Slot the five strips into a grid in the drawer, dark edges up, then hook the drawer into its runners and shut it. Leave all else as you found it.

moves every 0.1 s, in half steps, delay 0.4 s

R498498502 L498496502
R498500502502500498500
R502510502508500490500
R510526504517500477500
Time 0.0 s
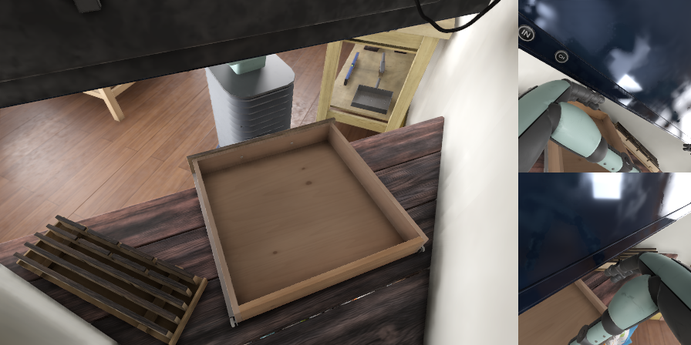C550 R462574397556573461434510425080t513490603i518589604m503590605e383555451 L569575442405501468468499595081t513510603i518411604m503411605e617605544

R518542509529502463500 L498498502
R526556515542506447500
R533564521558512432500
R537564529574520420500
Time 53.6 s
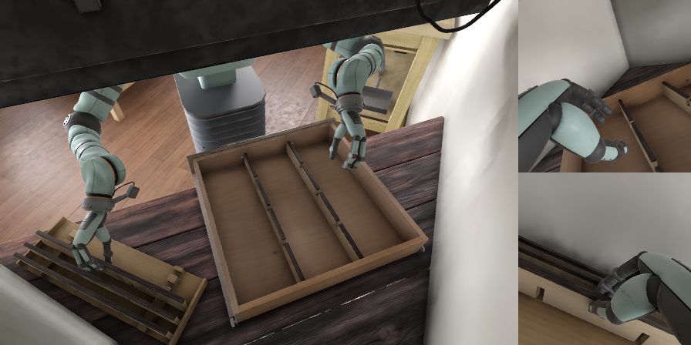C550 R406644305525584452454466418004t513532604i517548605m504549605e361629405 L539619355468586460456524587036t513485605i518436606m503437606e577606458

R500450504
R500464502
R500478502e502488492
Re500492496
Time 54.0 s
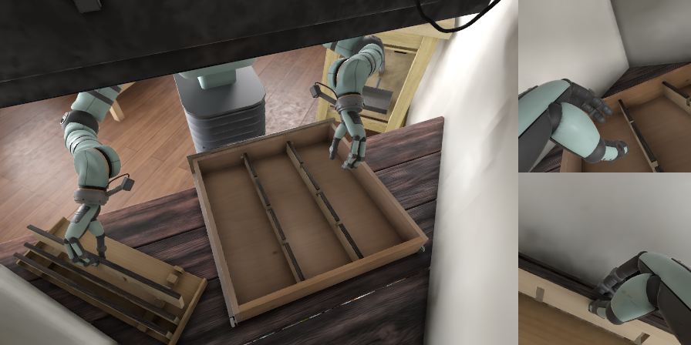C550 R406636305525584452454466418004t513532604i518548605m504549605e360627403 L539619355468586460456524587036t513485605i518436606m503437606e577606458

hold
hold
hold
R504492508502500498500
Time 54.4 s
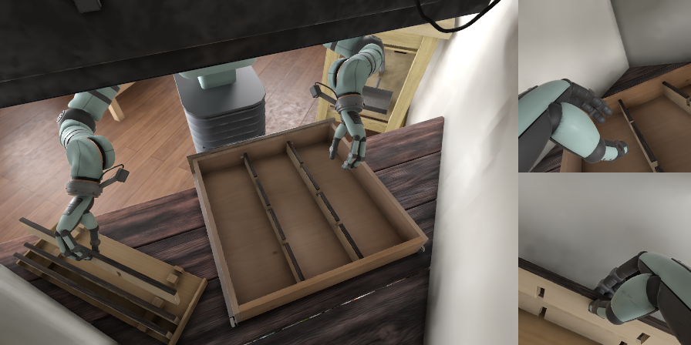C550 R406629305525584452454466418004t513532604i518548605m504549605e360624401 L539619355468586460456525587036t513485605i518436606m503437606e577606458

R509490518506502498500
R517486530510502498500 L500496502
R527482539512500496500
R547482543512496496500t503519492i499487494
R567484544510490496500
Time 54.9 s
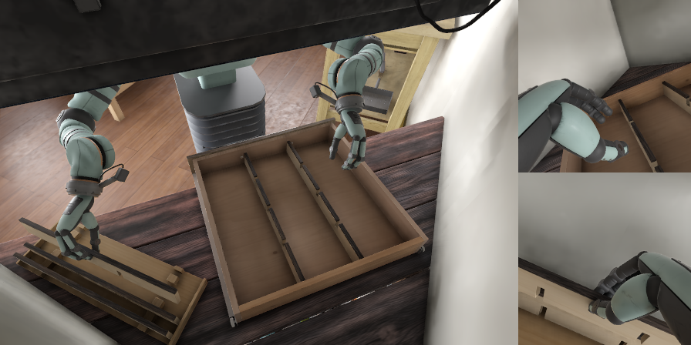C550 R406629305526584452454467417004t513532604i518548605m504549605e360624401 L538620355468586460456524587036t513485605i518436606m503437606e577606458

R585490540506484498500e535506481
R593496535504482500500e541504479
R595496531502480500500
R597494531502478500500
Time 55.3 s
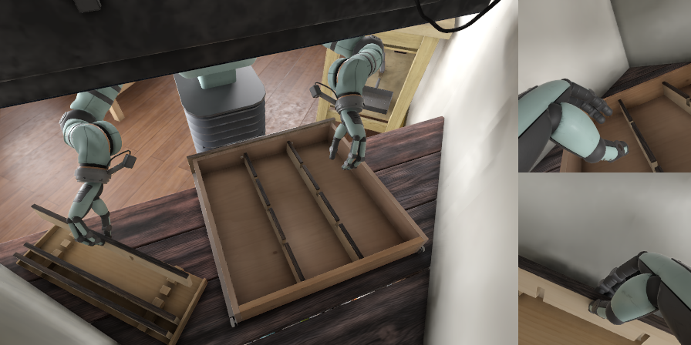C550 R413627313528587459453475415004t513532604i517548605m504549605e363625400 L538619355468586460456524587036t513485605i518436606m503437606e577606458

R597496531502478500500
R595496531500478498500
R595496533500478498500e552500483
R595496533502480500500e554496482
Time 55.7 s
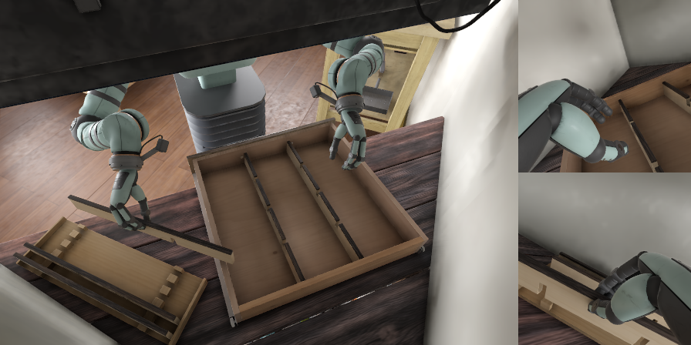C550 R433626321534588466465478409004t513532604i517548605m504548605e371627396 L539619355468586460456524587036t513485605i518436606m503437606e577606458

R595496531502480500500e558496484
R595496531502478498500e558496486
R595496531500478498500e558494488
R593496531500480498500e560492490
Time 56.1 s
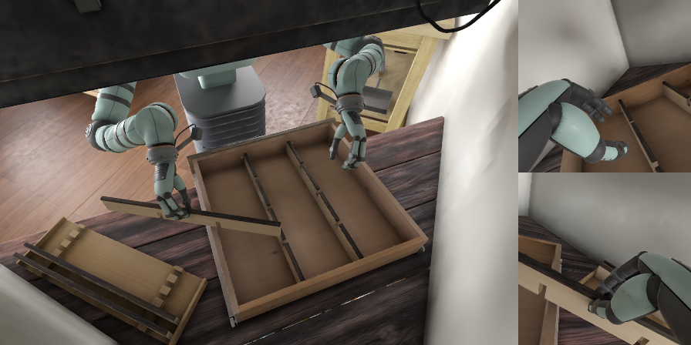C550 R454626328539588473480479404004t513532604i517548605m504548605e383628393 L539620355468586460456524587036t513485605i518436606m503437606e577606458

R585496530502482500500e556490492
R577498526502482500500e552488494
R569498522502484498500e546488497
R561498522502486498500
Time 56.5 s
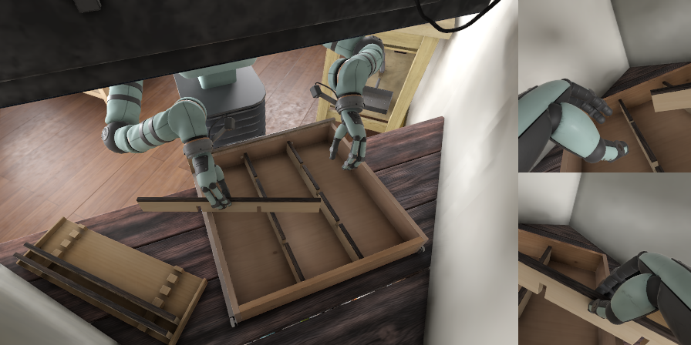C550 R476627334542588480496480402004t513532604i517548605m504548605e396627390 L539620355468586460456524587036t513485605i518436606m503437606e577606458

R559498520502486500500
R557500518502486500500
R553498518502488500500
R547498517502488500500
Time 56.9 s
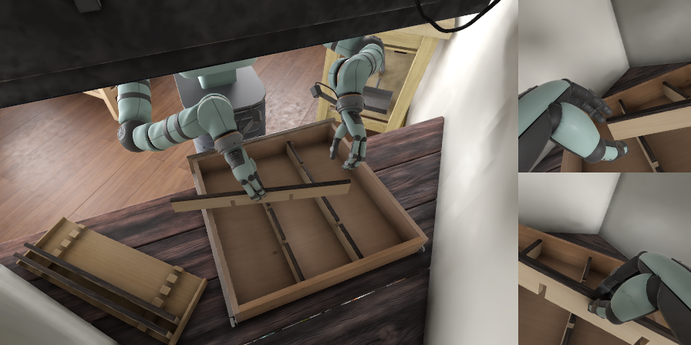C550 R494627340544589487509482402004t513532604i517548605m504548605e408625388 L539619355468586460456524587036t513485605i518436606m503437606e577606458

R532498513
R518496509500496498500
hold
R498496502500498500500
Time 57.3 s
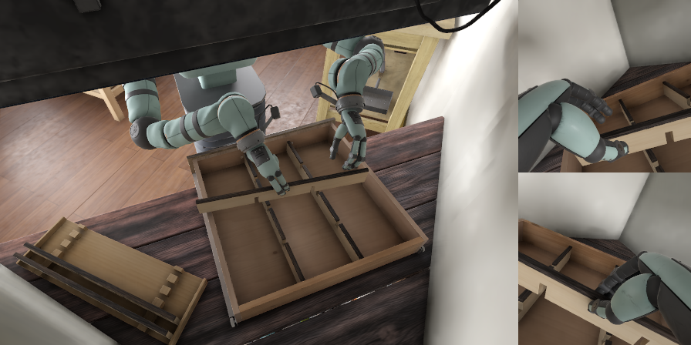C550 R507628344545589494518484403004t513532604i517548605m504548605e417622388 L539620355468586460456524587036t513485605i518436606m503437606e577606458

hold
hold
hold
hold
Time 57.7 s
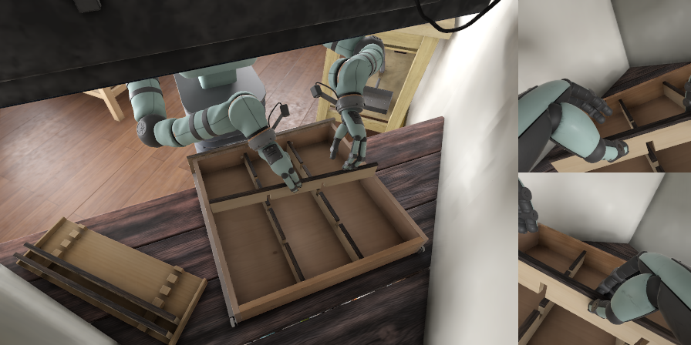C550 R513628346545589496522484404003t513532604i517548605m504548605e420621389 L539620355468586460456524587036t513485605i518436606m503437606e577606458

hold
R496494502
Rt501519492i500486494
hold
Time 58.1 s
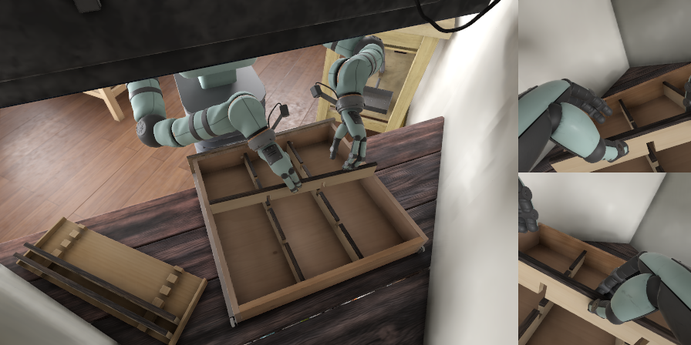C550 R513628346545589496523484404003t513532604i517548605m504548605e420621389 L539620355468586460456524587036t513485605i518436606m503437606e577606458

hold
R498496500500496500500 L498502502502500500500
R498496500500492500500 L498510500504502502500
R496496500500492500500 L498518500508504504500
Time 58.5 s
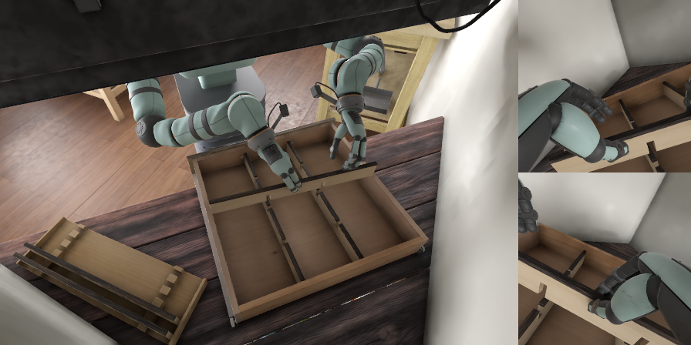C550 R513628346545589496523484404003t513532604i517548605m504548605e420621389 L539620355468586460456524587036t513485605i518436606m503437606e577606458

R496496500500492500500 L498522500510506504500t500496500i500506500m500504500
L498522500510506504500t500494500i500508500m500506500
L498520500508504502500t500494500
L498514500506502502500t500494500i500508500m500506500
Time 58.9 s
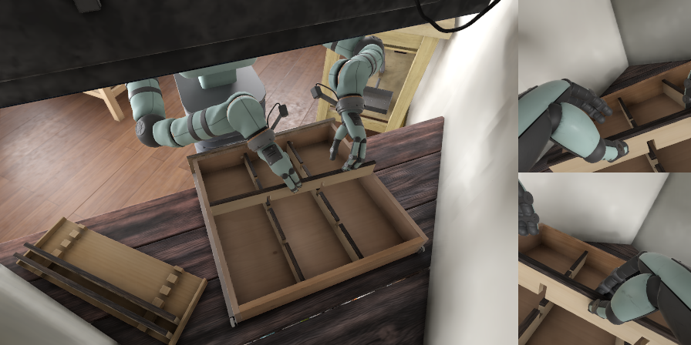C550 R513628346545589498526484405003t513532604i517548605m504548605e420621388 L539621355467586461457523587036t513485605i518436606m503437606e576606457

L498506502504502502500t500495500i500508500m500506500
L498502502t500495500i500508500m500506500
L498500502502500500500t500495500i500508499m500506500
L498500502t500495500i500508499m500506500
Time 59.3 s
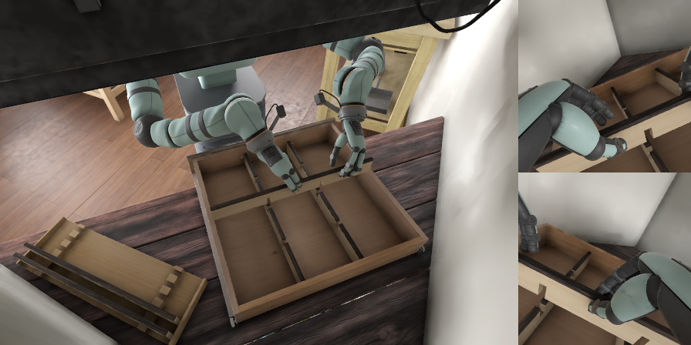C550 R513628345545589499529484406003t513532604i517548605m504548605e419621388 L539627355463588469460515590026t513481605i518443606m503442606e576607457

Lt500495499i500507499m500506499
Lt500496500i500503500m500506500
Lt500499499i499501499m500506499
Lt500498500i499503499m500501500
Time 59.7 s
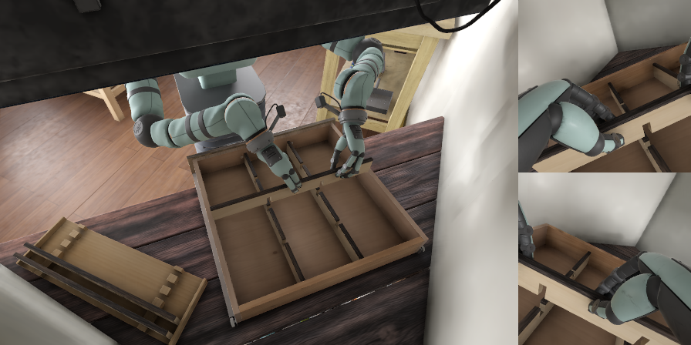C550 R513628345545589499529484406004t513532604i517548605m504548605e419621388 L539628355462588471460513591012t513475605i518451606m503448606e576607456

Lt501490497i499508497m500501498
Lt502481494i499512496m500503498
Lt502477491i499515494m501506497
Li499515493
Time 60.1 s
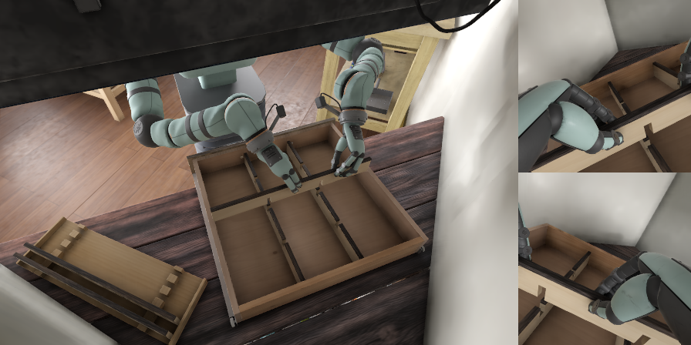C550 R512628345545589499529484406004t513532604i517548605m504548605e419621388 L539629355462588472460512591006t513473605i518454606m503454606e576607456

Li499517493m501507497
L496496500i500517493
hold
L496496502
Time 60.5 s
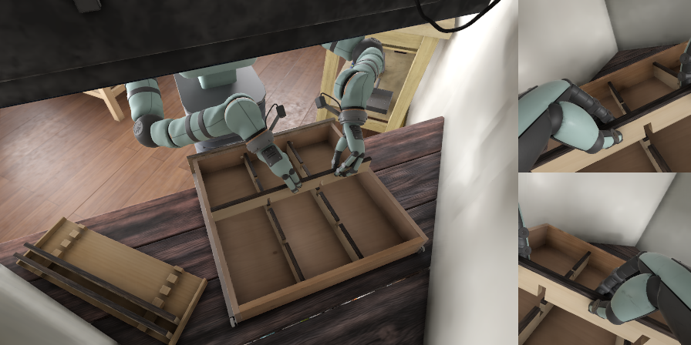C550 R513628345545589499529484406004t513532604i517548605m504548605e419621388 L539629355462588471460512591004t513471605i518455606m503454605e576607456

hold
hold
R500496504500502502500 L500498500502502502500
R502496504500502504500 L504500498502504504500
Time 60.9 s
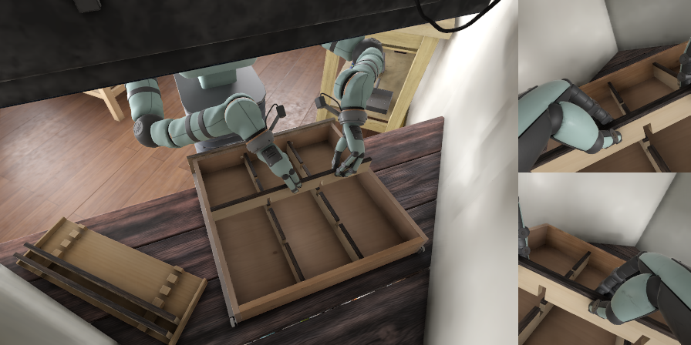C550 R512628345545589499529484406004t513532604i517548605m504548605e419621388 L539629355462588471460512591003t512471605i516455606m504455605e575607456

R504498504500502506500 L504504500500502504500
R504500504498500506500 L502508504498500506500
R502502504 L502508504
R502506504 L500508504
R498510504500500498500 L498508502500500498500
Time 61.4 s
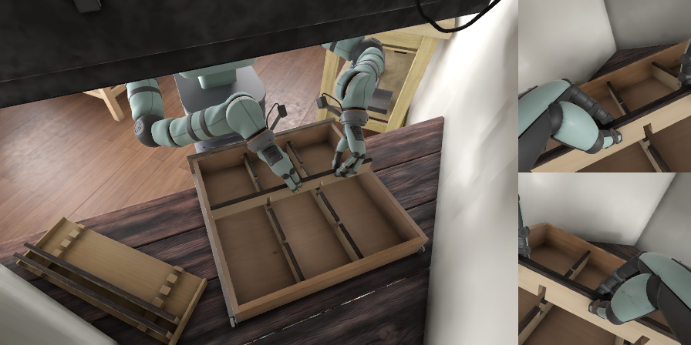C550 R513628346544590499529485405004t513532604i517548605m504548605e420620388 L539629354460588473461511592003t512471605i516456606m504455605e575607456

R496510502502500496500 L496506500502500496500
R494508500502500494500 L494502500502500494500
R492506500502500494500 L492500500502500494500
R494502500
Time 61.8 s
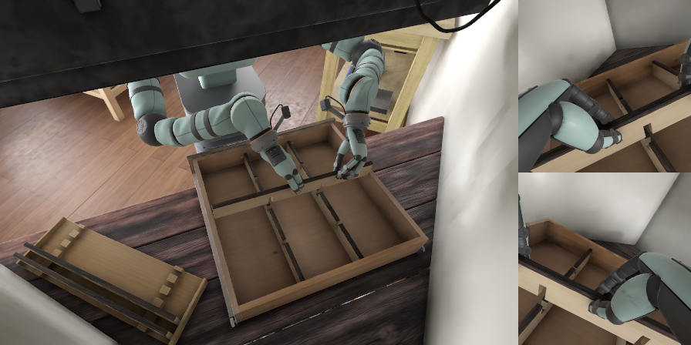C550 R514630346541591498529485405004t512532604i517548605m504548605e421620388 L540631355458586472461510592003t512471605i516456606m504455605e576608457

L496496502500500498500
L496496502
hold
hold
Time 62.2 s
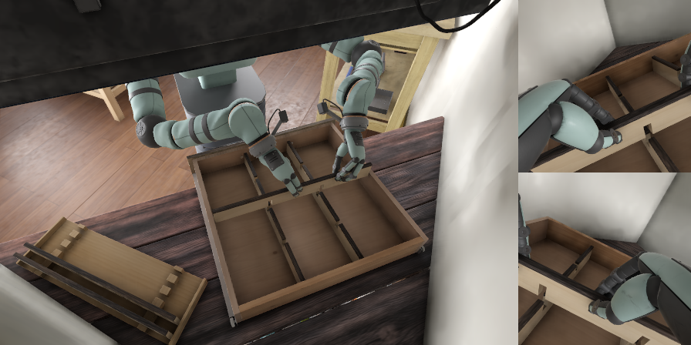C550 R513632346544590500529485405004t512532604i516548605m504548605e419622389 L540633354461588473461511592003t512471605i516456606m504455605e575609456

hold
R498498502e498494496 L498500502
R498502502 L498502500500502500500
R496504502 L496506500
R496506502 L496508502
